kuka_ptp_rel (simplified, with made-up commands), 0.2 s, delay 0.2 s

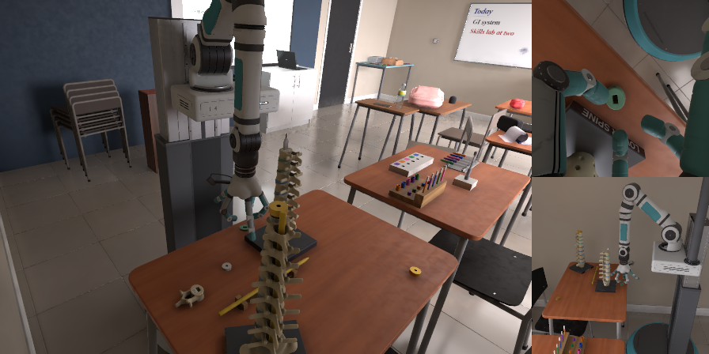R joints 10 45 136 -2 0 -97, 365 -54 38, 0 0 -100, 4 100 0, 46, tips 0 -31 132, 111 -36 131, 18 25 133, -18 25 133, -110 -36 132. Torso joints 764. Base. Camera 1040 -484 574, -72 54 -44, 58 81 5

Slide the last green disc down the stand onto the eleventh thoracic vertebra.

PTP_REL {A1 0.00, A2 2.55, A3 -1.29, A4 0.24, A5 -1.28, A6 -0.24}
GRIP(46.0)
